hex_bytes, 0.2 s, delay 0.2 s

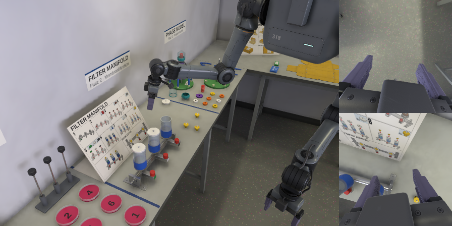R -103 698 1127, -20 98 0, -1 0 100, 71. L 411 843 564, 0 100 0, -65 0 76, 94. Base. Camera 904, 0 56 83, 100 0 0

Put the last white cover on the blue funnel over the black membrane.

7ABA298E07EE7FB8643EB800800800800800800000800800800
